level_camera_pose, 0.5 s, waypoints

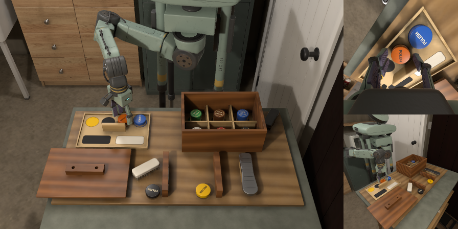R -197 1044 991, 0 100 0, 69 0 -73, 62. Base. Camera 1097, -1 72 69, 100 1 0
R451761498500600500569500427062 B500500500

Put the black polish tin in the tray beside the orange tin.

R456749484500600500569500427070
